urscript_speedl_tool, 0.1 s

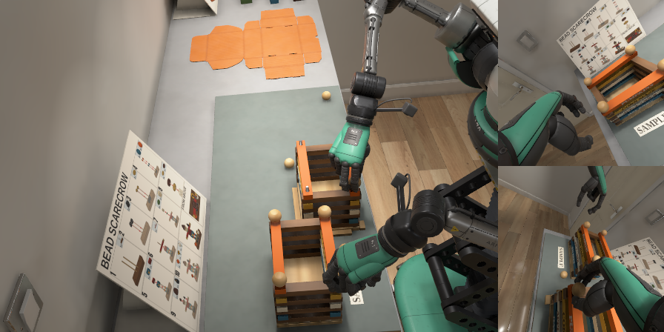R 162 876 890, 1 100 -1, -49 0 -87, 21, tips 14 28 125, 24 64 126, 6 65 125, -9 41 57, -21 40 53. L 116 837 585, 0 100 1, 100 0 2, 44, tips 15 -17 125, 24 -76 125, 6 -77 125, -10 -40 66, -22 -39 59. Base. Camera 1886, -6 67 74, 100 10 0

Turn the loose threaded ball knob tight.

speedl(in_tool([-0.002, 0.003, 0.000, -0.03, 0.02, 1.62]), a=5) # right
rq_move(237) # right
set_thumb([0.000, 0.000, 0.000]) # right
set_index([0.000, 0.000, 0.000]) # right
set_middle([0.000, 0.000, 0.000]) # right
set_ring([0.000, 0.000, 0.000]) # right
set_little([-0.002, 0.004, -0.009]) # right
speedl(in_tool([0.000, 0.000, 0.000, 0.00, 0.00, 0.00]), a=5) # left
rq_move(138) # left
set_thumb([0.000, 0.000, 0.000]) # left
set_index([0.000, 0.000, 0.000]) # left
set_middle([0.000, 0.000, 0.000]) # left
set_ring([0.000, 0.000, 0.000]) # left
set_little([0.000, 0.000, 0.000]) # left
set_base([0.000, 0.000, 0.00])
